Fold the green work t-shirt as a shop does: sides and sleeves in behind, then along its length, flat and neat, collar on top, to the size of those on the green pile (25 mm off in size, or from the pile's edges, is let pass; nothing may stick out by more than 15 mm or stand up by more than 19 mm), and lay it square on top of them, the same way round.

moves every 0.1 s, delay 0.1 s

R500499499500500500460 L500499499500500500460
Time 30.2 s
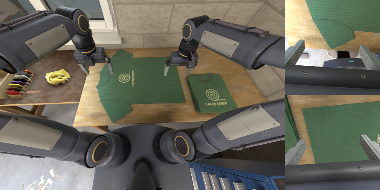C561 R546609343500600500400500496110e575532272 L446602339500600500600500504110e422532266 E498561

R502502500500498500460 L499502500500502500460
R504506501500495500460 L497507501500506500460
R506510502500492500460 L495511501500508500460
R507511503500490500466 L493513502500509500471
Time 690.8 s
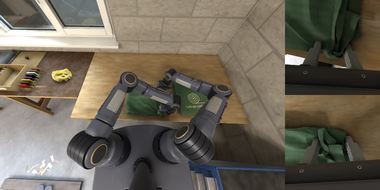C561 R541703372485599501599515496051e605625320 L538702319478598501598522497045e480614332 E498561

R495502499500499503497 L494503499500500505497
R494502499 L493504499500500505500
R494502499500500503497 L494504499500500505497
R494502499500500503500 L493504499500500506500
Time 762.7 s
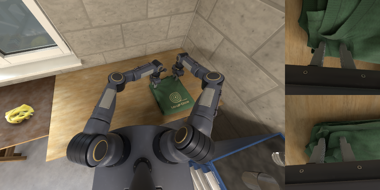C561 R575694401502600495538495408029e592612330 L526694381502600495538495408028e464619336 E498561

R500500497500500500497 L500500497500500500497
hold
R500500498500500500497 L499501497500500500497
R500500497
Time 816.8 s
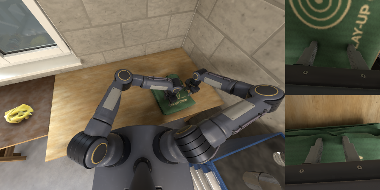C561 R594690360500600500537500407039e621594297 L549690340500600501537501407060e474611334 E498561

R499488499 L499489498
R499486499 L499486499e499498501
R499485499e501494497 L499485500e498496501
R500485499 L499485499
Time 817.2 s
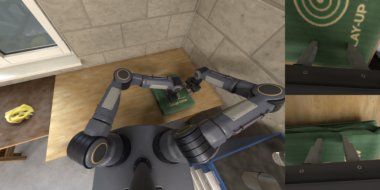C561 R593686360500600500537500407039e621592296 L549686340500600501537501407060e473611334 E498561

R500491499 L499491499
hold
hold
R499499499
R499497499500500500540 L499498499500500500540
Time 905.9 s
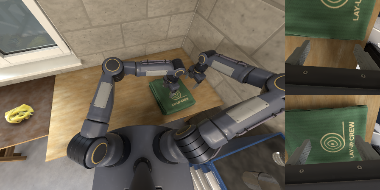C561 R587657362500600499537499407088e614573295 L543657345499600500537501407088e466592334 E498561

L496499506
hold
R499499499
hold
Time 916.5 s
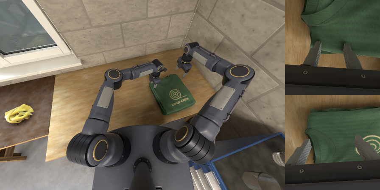C561 R577666392500600500537500407088e602590320 L524689380499600500537500407044e460614337 E498561

L504482500
L507479502
L509478503
L510480503
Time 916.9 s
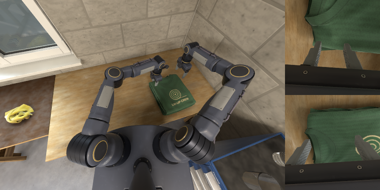C561 R577666392500600500537500407088e602590320 L527681380499600500537500407044e462610337 E498561

L509484502
L505491501
L501496500
hold
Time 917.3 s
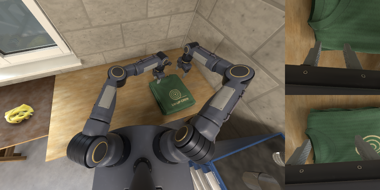C561 R577666392500600500537500407088e601590320 L530676382499600500537500407044e467607336 E498561

hold
R500500500499505500470
R501502502498510501500
R501503504498512501500
R501503504497514501500
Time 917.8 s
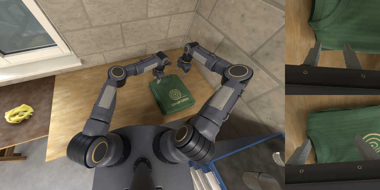C561 R577667393499600498530498405088e601590321 L530676382499600500537500407044e467607336 E498561

R502503503497515501500
R502504504497515501500
R502505505497515501500
R501506504497516501500
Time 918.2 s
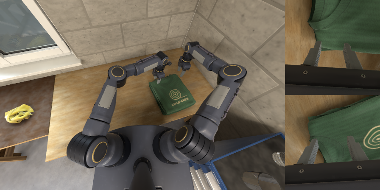C561 R578668395496600494508494400058e598593324 L530676382499600500537500407044e467607336 E498561

R502506504497517501500
R502505504497517501500
R502506504496517501500
R501507504496517502500
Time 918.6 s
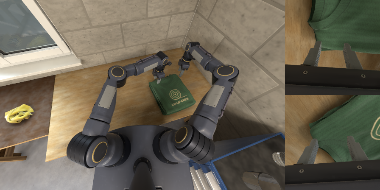C561 R579672397492599490483489402058e595597327 L530676382499600500537500407044e467607336 E498561

R501508504497518502500
R502507504497518501500
R501507503497518501500
R500508503496518501500
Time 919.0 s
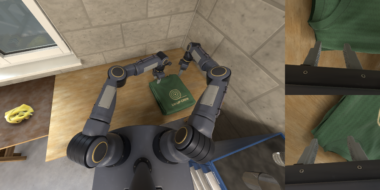C561 R580675399487598488461484409058e591602330 L530676382499600500537500407044e467607336 E498561

R500507503496517501500
R500507503497517501500
R501507502497517501500
R501507501497516501500
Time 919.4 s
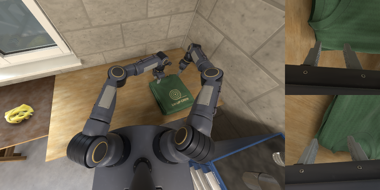C561 R581679401481597486436477427058e588607332 L530676382499600500537500407044e467607336 E498561

R500508501497516502500
R500507501497515502500
R499506501497514501500
R499505500498514501500
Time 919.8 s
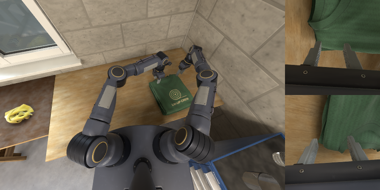C561 R581683403475596487421472445058e585613334 L530676382499600500537500407044e467607336 E498561

R499504499498513501500
R500504499498511500500
R499508499499506500500
R499513498
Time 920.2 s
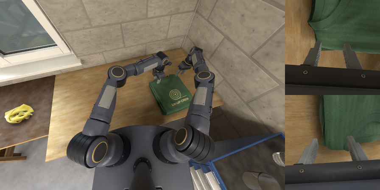C561 R582685404472595488413469461058e584615334 L530676382499600500537500407044e467607336 E498561

R499514498500500500500
R499512498
R498509497
R499506497
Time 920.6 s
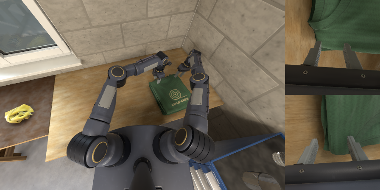C561 R582691404471595488412469465058e579621335 L530676382499600500537500407044e467607336 E498561

R499503497
hold
hold
hold
hold
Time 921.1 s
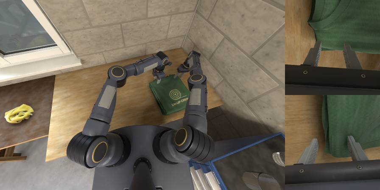C561 R582694404471595488412469464058e578623336 L530676382499600500537500407044e467607336 E498561

R498498497500500500497
hold
R497498497
R497499497500500500497
R498499497
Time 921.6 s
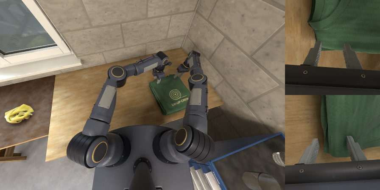C561 R581693404471595488412469465052e579622336 L530676382499600500537500407044e467607336 E498561

R497499497500500500497
R497498497
R498498496500500500497
hold
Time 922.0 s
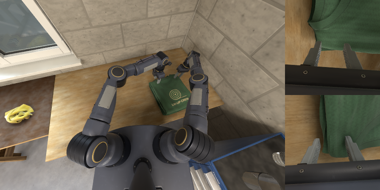C561 R581693403471595488412469465046e580622335 L530676382499600500537500407044e467607336 E498561

R498498497501500500497
R497498498
R497498497500500500497
hold
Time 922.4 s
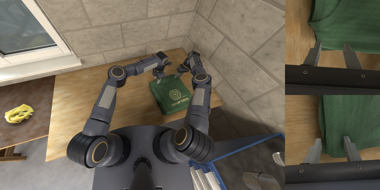C561 R580693403471595488412469464040e583620334 L530676382499600500537500407044e467607336 E498561

R498499497500500500497
R498499497
R497498497500501499497
hold
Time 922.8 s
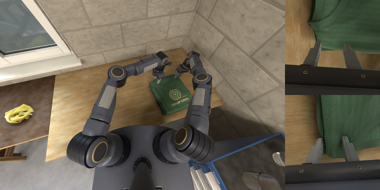C561 R579693403471595488412469465034e583619334 L530676382499600500537500407044e467607336 E498561

R498498498500500500497
R497499498
R497499497500500500497e501504499
R497498497
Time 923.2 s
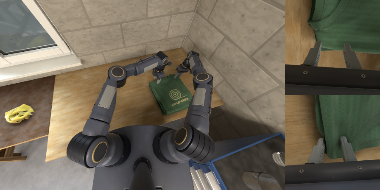C561 R579693403471595488412469465032e584619334 L530676382499600500537500407044e467607336 E498561

R497498497500500500497
hold
R498499498500500500497
R497499498
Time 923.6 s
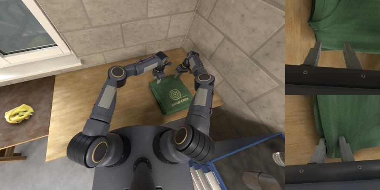C561 R578693402471595488412469465023e585619333 L530676382499600500537500407044e467607336 E498561

R497498497501500500497
hold
R498498498500500500497
R497498498
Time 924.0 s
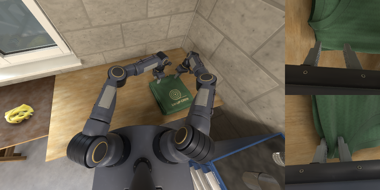C561 R578693402471595489412469465020e587618332 L530676382499600500537500407044e467607336 E498561

R497498498500500500497
hold
R498498498500500500497
R497498498
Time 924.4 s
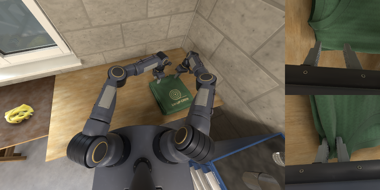C561 R577693402471595488412469465012e587618333 L530676382499600500537500407044e467607336 E498561

R497498498500500500497
hold
R498499497501500500497
R497499497
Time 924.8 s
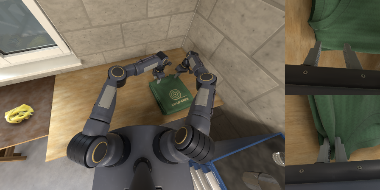C561 R577692402471595488412469465006e587617332 L530676382499600500537500407044e467607336 E498561

hold
hold
hold
R498499498
hold
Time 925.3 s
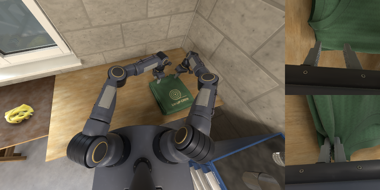C561 R576692401471595489412469465006e588616332 L530676382499600500537500407044e467607336 E498561

R499499499500500500507
hold
hold
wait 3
R498498498
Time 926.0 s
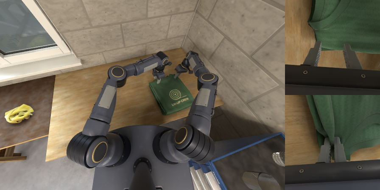C561 R576692401471595489412469465006e588616332 L530676382499600500537500407044e467607336 E498561

R498496498
R498495498
R497495497
R496496497
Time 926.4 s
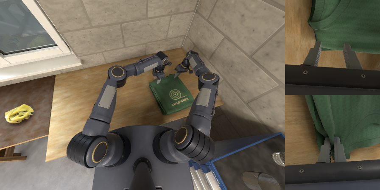C561 R576691401471595488412469465006e589616332 L530676382499600500537500407044e467607336 E498561

R495497497
R494499497
R495500497
R497501497
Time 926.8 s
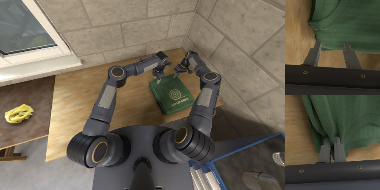C561 R574690401471595489412469465006e590614331 L530676382499600500537500407044e467607336 E498561

R499502498
hold
R498500499
hold
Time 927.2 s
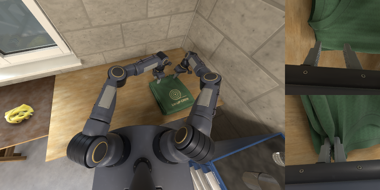C561 R574691400471595489412469465006e590614331 L530676382499600500537500407044e467607336 E498561

hold
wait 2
R499497499
R500495499
R501494499
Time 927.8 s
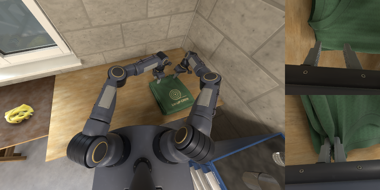C561 R574691400471595489412469465006e590614331 L530676382499600500537500407044e467607336 E498561

R502493499
R502494500
R502496500
R501498499
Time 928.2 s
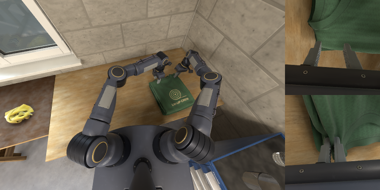C561 R575689401471595489412469465006e590613331 L530676382499600500537500407044e467607336 E498561

hold
hold
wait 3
R499501499
R499503499
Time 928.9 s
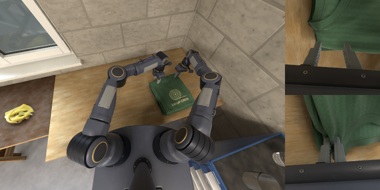C561 R575689401471595489412469465006e590613331 L530676382499600500537500407044e467607336 E498561

R499504499
R499504499
R499502498
hold
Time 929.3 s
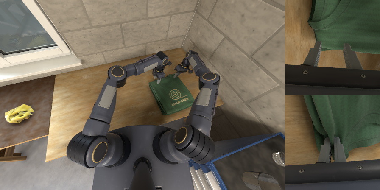C561 R575691401471595489412469465006e589615331 L530676382499600500537500407044e467607336 E498561

hold
hold
R500500499500500500540
R501500500500500499540
R504500501501500497540
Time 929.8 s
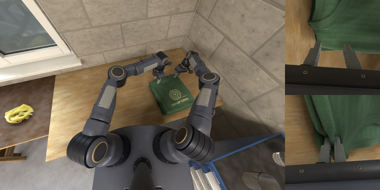C561 R576691401471595488412469465006e589615332 L530676382499600500537500407044e467607336 E498561

R508501502502500495540
R511501503503500494540
R511499503503500493540
R508496502503500493527
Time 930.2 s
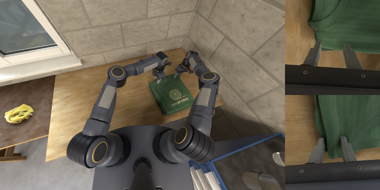C561 R579692402477597491410475464031e589614332 L530676382499600500537500407044e467607336 E498561

R501493500503500493500
R499487499503500493500
R499482498503500492500
R499479498503500492500e504481496
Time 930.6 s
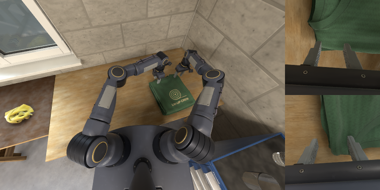C561 R581688403489599495408488463058e591608330 L530676382499600500537500407044e467607336 E498561

R500477498503500492500e504482495
R502479498503500494500
R503482499502500497500
R503490499500500499500
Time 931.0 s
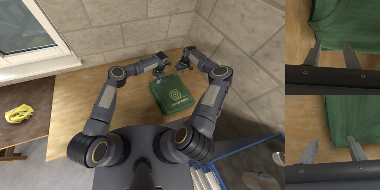C561 R581680403499600500407499463058e593600328 L530676382499600500537500407044e467607336 E498561

R500496499
hold
hold
R502497492
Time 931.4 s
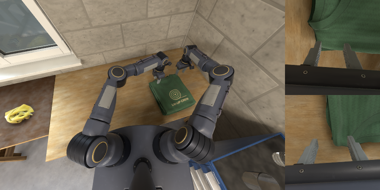C561 R582678403500600500407500463058e593598328 L530676382499600500537500407044e467607336 E498561

R505494485
R507492480
R507492477
R508491476
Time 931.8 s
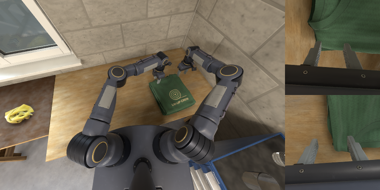C561 R585676397500600500407500463058e598594324 L530676382499600500537500407044e467607336 E498561

R508491477
R507492480
R506494483
R502496490
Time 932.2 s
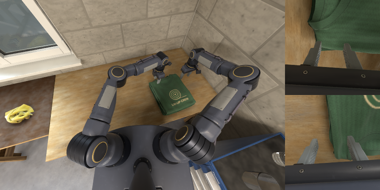C561 R588673388500600500407500463058e604587316 L530676382499600500537500407044e467607336 E498561

R500498497
hold
hold
L498499499500495498514
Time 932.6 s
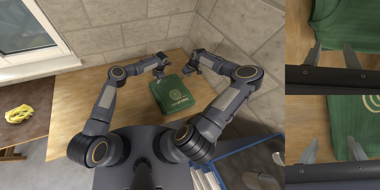C561 R589672386500600500407499463058e605586315 L530676382499600500537500407044e467607336 E498561

L496499499500490497500
L494499500499487497500
L494500500499487497500e491505502
L494500499499486497500
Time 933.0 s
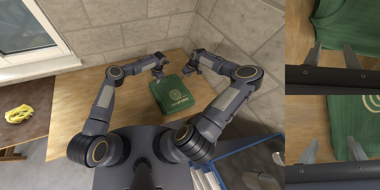C561 R589672386500600500407499463058e605586315 L528676382503600499551498414047e464607336 E498561

L494501499499485497500
L494500500499484497500
L493501499498484496500
L493501499498483496500
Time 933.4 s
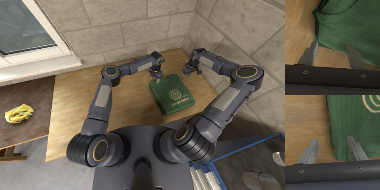C561 R589672386500600500407499463058e605585315 L526676382508600499569494428058e459607337 E498561

L493501500499483496500
L494501500499483496500
L494502500498482496500e488505501
L495503499498483496500e489506501
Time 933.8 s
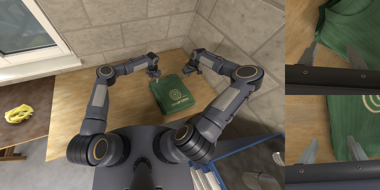C561 R589672386500600500407499463058e605585315 L524677383513599499583489446058e453607338 E498561

L494504499499482496500e487506501
L494503500499482496500
L495503500499483496500
L495504499498483497500
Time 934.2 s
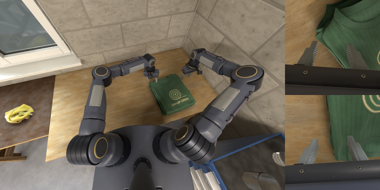C561 R589672386500600500407499463058e605585315 L522679383520598502595481474058e447609338 E498561

L495504499498483496500
L495505500499483496500
L495505500499484497500
L496505499499484497500
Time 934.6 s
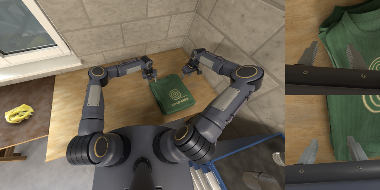C561 R589672386500600500407499463058e605585315 L520682383524597505597476500058e442609338 E498561

L497504500499484496500e491504499
L497504499499485496500e493505500
L497504499499486497500e493504499
L498504499499488498500
